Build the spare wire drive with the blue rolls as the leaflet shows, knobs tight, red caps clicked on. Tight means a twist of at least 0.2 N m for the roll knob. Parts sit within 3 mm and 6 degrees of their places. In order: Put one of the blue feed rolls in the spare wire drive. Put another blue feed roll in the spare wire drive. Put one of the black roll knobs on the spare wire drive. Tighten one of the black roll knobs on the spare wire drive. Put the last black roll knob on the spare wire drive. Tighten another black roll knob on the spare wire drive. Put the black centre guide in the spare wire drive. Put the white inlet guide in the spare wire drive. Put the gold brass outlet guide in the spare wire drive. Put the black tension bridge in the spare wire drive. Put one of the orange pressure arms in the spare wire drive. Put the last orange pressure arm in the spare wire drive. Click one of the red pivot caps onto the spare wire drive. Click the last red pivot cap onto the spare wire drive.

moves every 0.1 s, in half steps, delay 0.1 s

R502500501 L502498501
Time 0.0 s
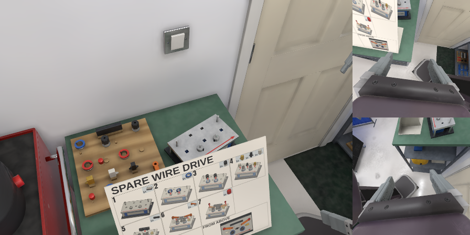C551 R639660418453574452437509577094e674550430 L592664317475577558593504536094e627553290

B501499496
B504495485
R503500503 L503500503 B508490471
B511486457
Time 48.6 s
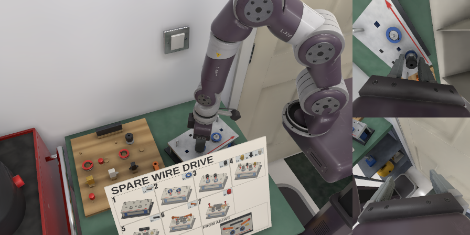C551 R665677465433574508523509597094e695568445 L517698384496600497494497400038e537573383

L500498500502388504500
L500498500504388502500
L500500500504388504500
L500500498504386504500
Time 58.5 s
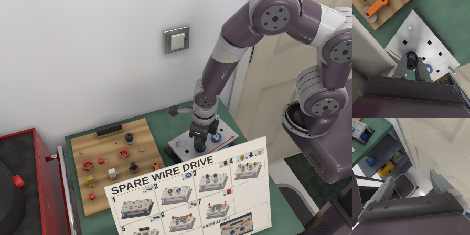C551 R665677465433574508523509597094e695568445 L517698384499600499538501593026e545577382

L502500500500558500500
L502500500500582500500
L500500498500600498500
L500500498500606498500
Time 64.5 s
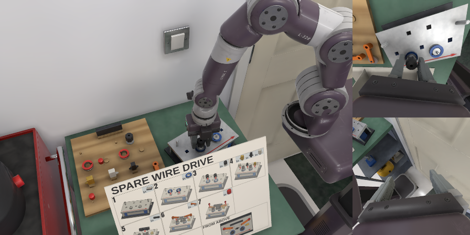C551 R665677465433574508523509597094e695568445 L517698384499600499596501528036e544577382

L500500500500396502500
L500500500500416500500
L500498500500440500464
L502498500500468500500
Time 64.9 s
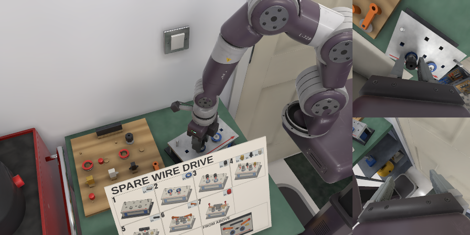C551 R665677465433574508523509597094e695568445 L516698384499600499546501589036e544577382

L502500500500490500500
hold
hold
hold
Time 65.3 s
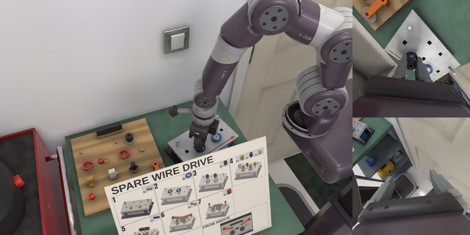C551 R665677465433574508523509597094e695568445 L516698384499600499538501593025e544577382

L502500500500528500500
L502500500500558500500
L502500500498582500500
L502500498498598500500
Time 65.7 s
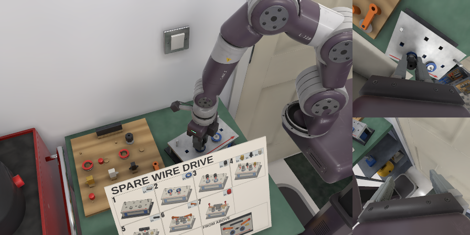C551 R665677465433574508523509597094e695568445 L517698384499600499563501577025e544577382

L500500498500606500500
L500500498500608498500
L500500498498608498500
L500500498498608500500
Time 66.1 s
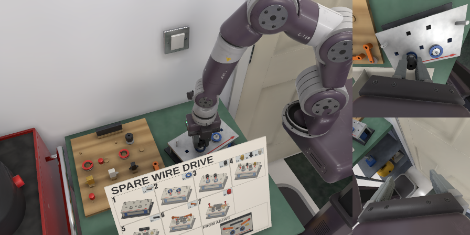C551 R665677465433574508523510597094e695568445 L517698384499600499600501508025e543577382

L498500498500606498500
L498500498500608498500
L498500498500608498500
L498500498500608498500
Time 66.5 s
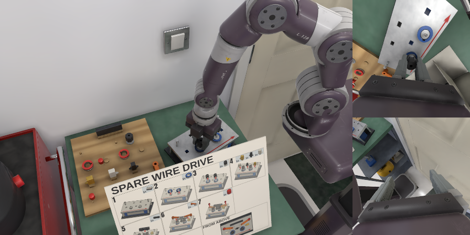C551 R665677465433574508523509597094e695568445 L517699384499600499567500426025e543576382

L496500498498608498500
L496500498498606500500
L496500498498606500500
L496500500498608500500
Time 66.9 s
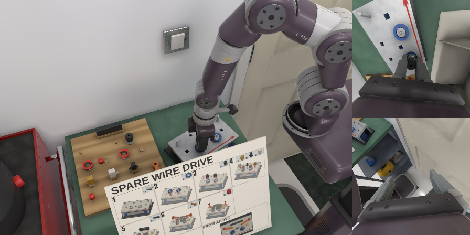C551 R665677465433574508523509597094e695568445 L517699384499600500492499400025e542576382

L496500500498608500500
L496500500498608498500
L496500500498608498500
L496500502498608500500
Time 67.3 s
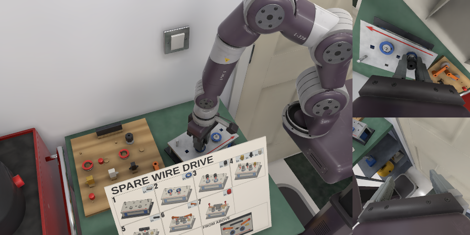C551 R665677465433574508523509597094e695568445 L517699384499600499428499430025e542576382

L496500502498608500500
L498500502498606500500
L498500502498608498500
L498500502498608498500
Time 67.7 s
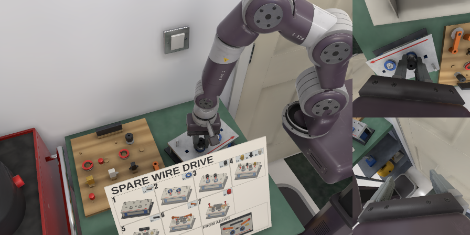C551 R665677465433574509523509597094e695568445 L517699383499600499401499515025e541576382

L498500502500606498500
L500500502498606498500
L500500502498608498500
L500500502498604498500
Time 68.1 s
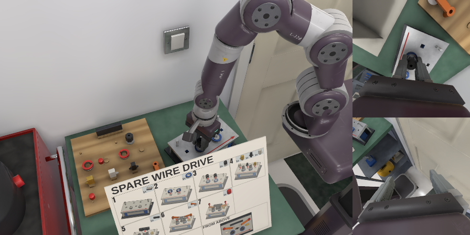C551 R665677465433574508523509597094e695568445 L517699384498600499435500576024e540575382

L500500502498584498500
L502500502498562498512
L502500502498534498500
L500498500498506500500
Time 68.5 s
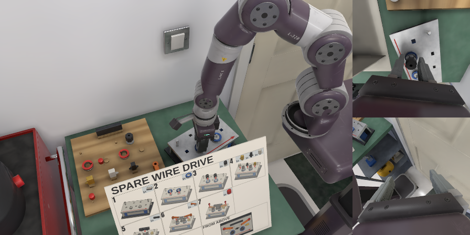C551 R665677465433574508523509597094e695568445 L517699384499600499486501599036e539575382

L500498498500472500500
L502498498500442500500
L500500500500414500500
L500500500500396502500
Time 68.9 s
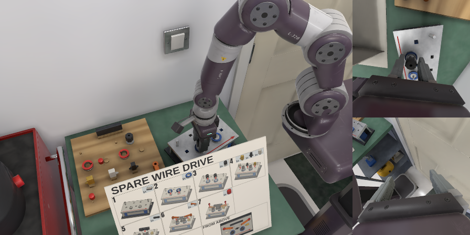C551 R665677465433574508523509597094e695568445 L517699384499600499459501591036e540575382

L502498500500388502500
L502498500500386502500
L500498500500388502500
L500498500500388502500
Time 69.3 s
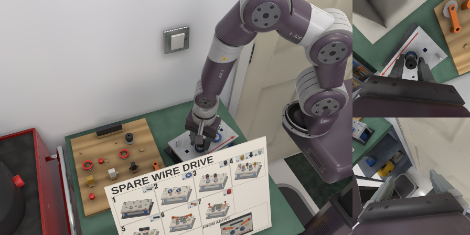C551 R665677465433574508523509597094e695568445 L517699384499600499404499530036e540576383

L500500500502386500500
L500500500502386500500
L500498498500386502500
L502498498500388502500
